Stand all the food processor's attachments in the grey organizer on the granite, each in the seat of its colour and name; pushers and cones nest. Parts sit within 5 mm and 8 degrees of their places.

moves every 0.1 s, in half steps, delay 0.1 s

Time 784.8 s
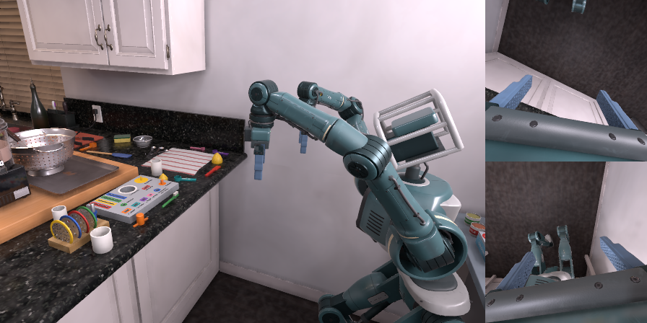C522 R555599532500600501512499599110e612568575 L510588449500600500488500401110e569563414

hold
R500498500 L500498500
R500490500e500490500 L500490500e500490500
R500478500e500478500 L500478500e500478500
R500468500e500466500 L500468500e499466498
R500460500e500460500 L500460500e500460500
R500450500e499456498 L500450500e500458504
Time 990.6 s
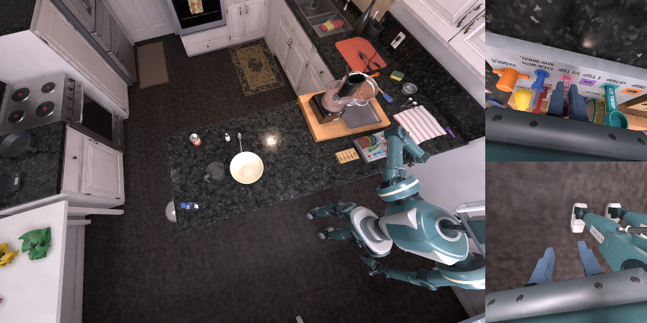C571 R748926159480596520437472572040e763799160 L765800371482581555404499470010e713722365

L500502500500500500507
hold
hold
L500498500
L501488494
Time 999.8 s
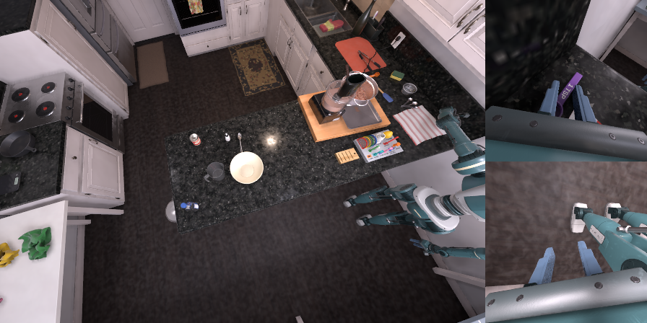C571 R867926195480596520437472572040e881799197 L913811414560557445432500427020e830748399

hold
hold
hold
L500502500500500502495
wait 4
L500484500e497484505
L500464500e486472509
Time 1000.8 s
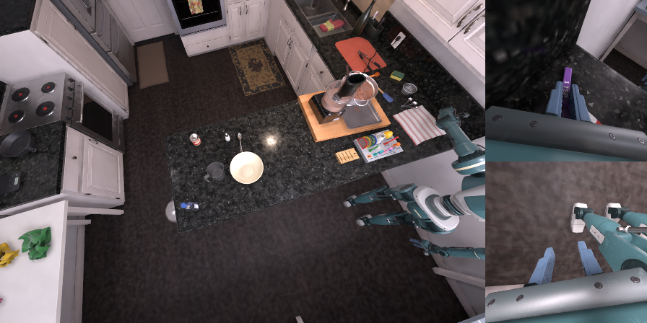C571 R867926195480596520437472572040e881799197 L913811415560557445432500426013e830748399

L502442502e479464512
L500430500
L500414500
L500406500
L500404500
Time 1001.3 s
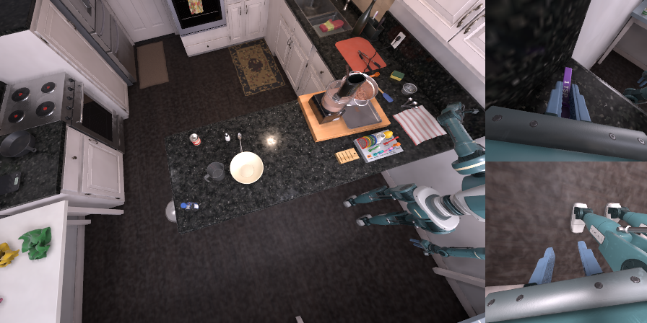C571 R866926195480596520437472572040e881799197 L913796415560558445432500426013e824739402

L500406500
L500416500
L500432500
L502460500
hold
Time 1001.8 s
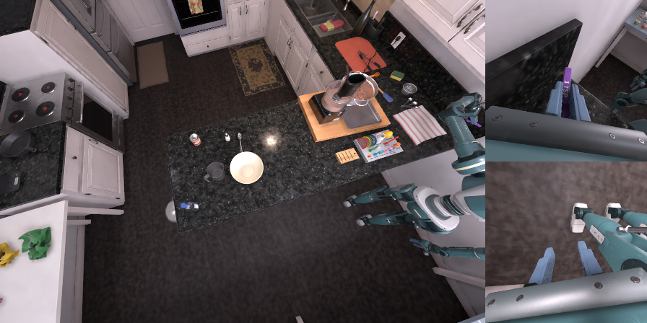C571 R867926195480596520437472572040e881799197 L913773415560558445433500426013e819730404

L500498500
L500500500
B499500500
B496501500
B491502500
B485503500
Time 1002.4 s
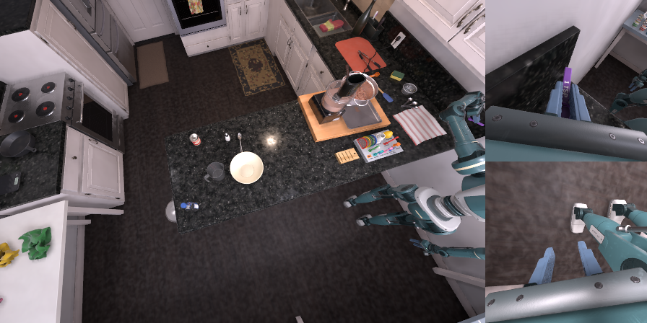C571 R866926195480596520437472572040e880799197 L913772415560558445432500426013e818730403

B478503500
B471505499
B465506499
B460507499
B455508499
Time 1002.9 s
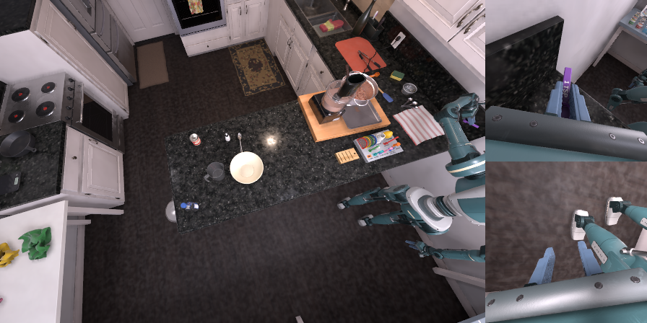C571 R854926191480596520437472573040e868799193 L901772411560558445432500426013e806730400

B449509499
B444510499
B440510499
B437511499
B434511499
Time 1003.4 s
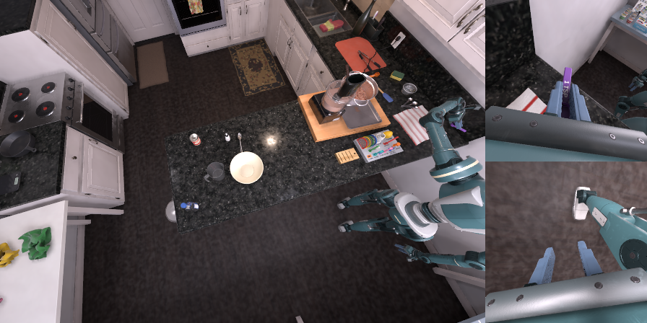C571 R823926182480596520437472573040e834799183 L871772401560558444432500427013e773730390

B432512499
B429513499
B427513499
B426513499
B425513499
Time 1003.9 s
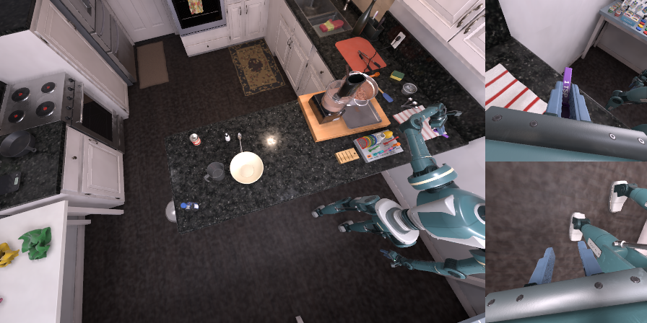C571 R791926172480596520438472573040e805799174 L839772391560558444432500427013e745730381

B426513499
B427513499
B429512499
B431512499
B432512499
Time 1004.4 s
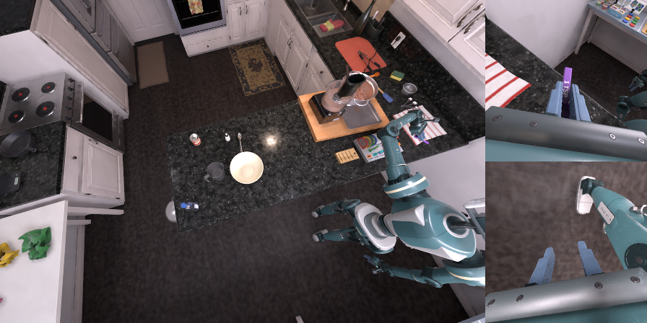C571 R753926161481596520438472573040e767799163 L802772380560558444431500427013e708730370

B436511499
B440510499
B443510499
B448509499
B453508499
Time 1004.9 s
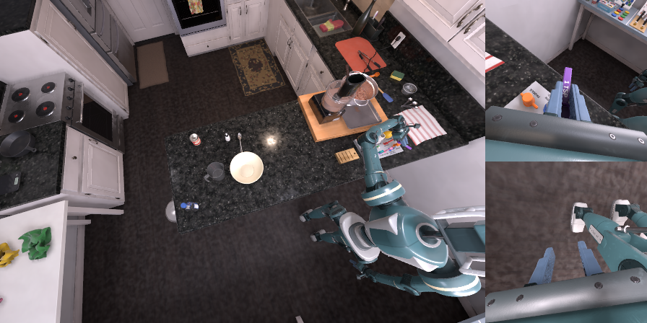C571 R720926151481596520438472573040e734799153 L770772370559558444431500427013e676730360

B459507499
B464507499
B470506499
B476504500
B483503500
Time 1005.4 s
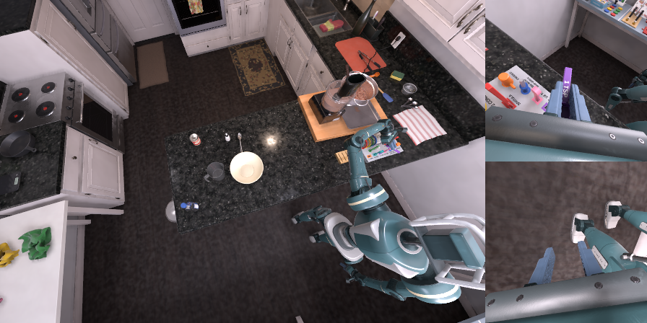C571 R699926145481596520438472574040e713799147 L750772364559558444431500428013e655730354

B489502500
hold
hold
hold
hold
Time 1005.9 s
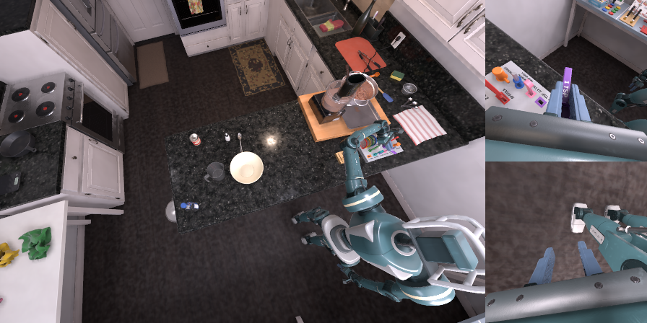C571 R694926144481596520438472574040e709799145 L745772362559558444431500428013e650730353

hold
L503494503523502507500
L507490506548504516500
L513488507559506521500
L515498507560508523500
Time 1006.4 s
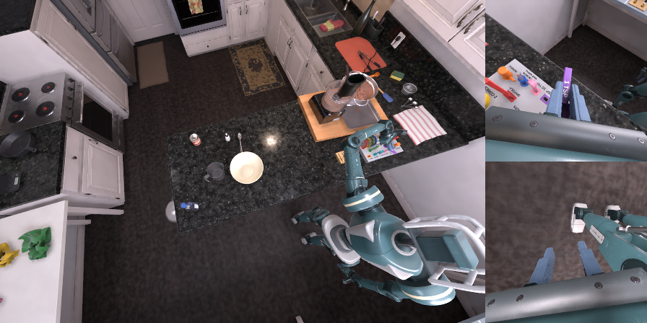C571 R694926144481596520438472574040e709799145 L746771363555569453430508429013e650726353

L517504508558510525500
L517506508558510527500
L517506508555512528500
L516506510554512532500e563460481
L516510510552512534500e571464476
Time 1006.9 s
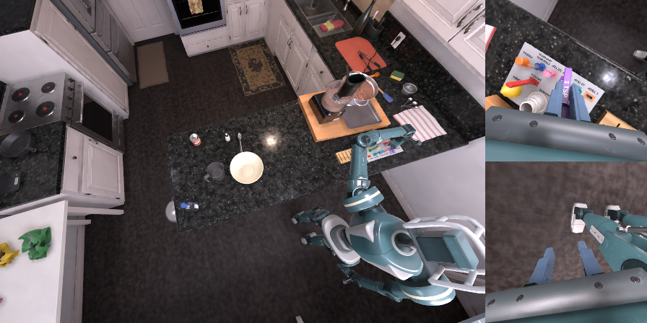C571 R694926144481596520438472574040e709799145 L750771365533594493420524445013e660717351

L516512510552512536500e576468469
L514518509549514539500
L512522509546514541500
L509540506544512542500
L507554506541510540500
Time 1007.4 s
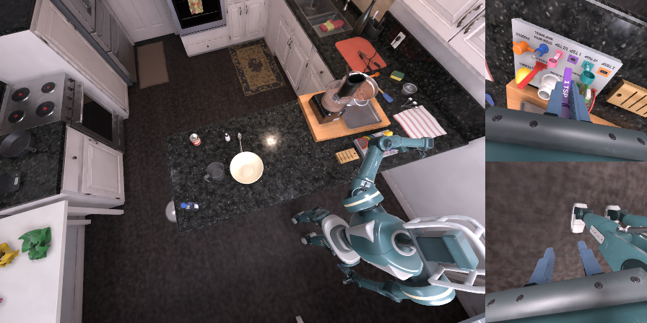C571 R694926144481596520438472574040e709799145 L754776368498592539407512466013e685711340

L503562505529506529500
L501562504517504518500
L498550502508502508500
L500538500e506530499
L500520498e501524504
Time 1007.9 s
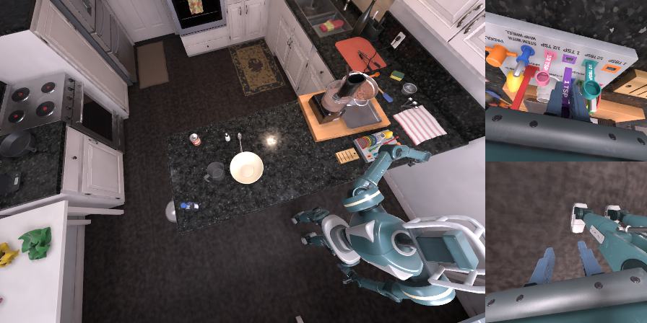C571 R694926144481596520438472574040e709799145 L755790369483581556404499471013e695719335

hold
L500500500498500500500
L500498500
hold
L500500500
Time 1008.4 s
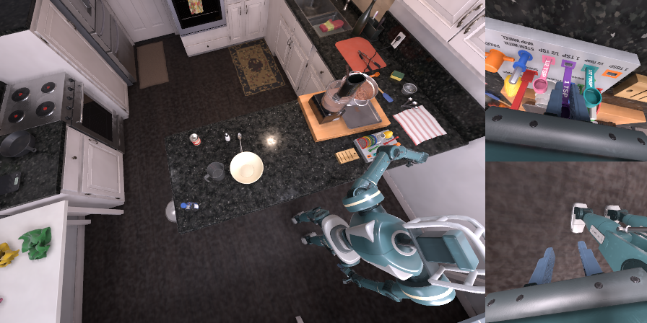C571 R694926144481596520438472574040e708799145 L755792369483581555404499471013e694721335

L500502502
L501504504
L501506504
L502506500
L500504500
L500504500
